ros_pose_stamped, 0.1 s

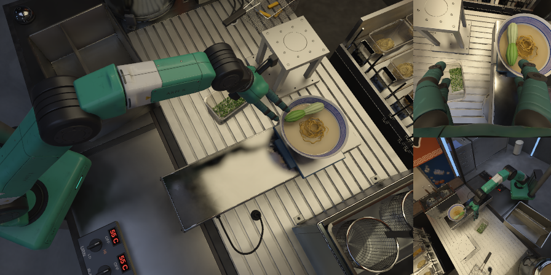R 607 492 291, 43 38 -82, 76 -64 10, 126, tips 18 -74 146, 18 74 147, -18 74 147, -18 -74 147. Camera 575 75 991, -10 32 -94, 94 34 1
pose: {position: {x: 0.6074, y: 0.4918, z: 0.2915}, orientation: {x: -0.859, y: -0.414, z: -0.290, w: 0.080}}
gripper: {position: 0.1261}
thumb: {thumb_x: 0.0184, thumb_y: -0.0738, thumb_z: 0.1463}
index: {index_x: 0.0184, index_y: 0.0740, index_z: 0.1467}
middle: {middle_x: -0.0184, middle_y: 0.0739, middle_z: 0.1466}
ring: {ring_x: -0.0184, ring_y: -0.0738, ring_z: 0.1467}

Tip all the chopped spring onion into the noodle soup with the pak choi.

pose: {position: {x: 0.5632, y: 0.5002, z: 0.2580}, orientation: {x: -0.853, y: -0.446, z: -0.263, w: 0.061}}
thumb: {thumb_x: 0.0184, thumb_y: -0.0743, thumb_z: 0.1460}
index: {index_x: 0.0184, index_y: 0.0739, index_z: 0.1468}
middle: {middle_x: -0.0184, middle_y: 0.0742, middle_z: 0.1465}
ring: {ring_x: -0.0184, ring_y: -0.0743, ring_z: 0.1469}
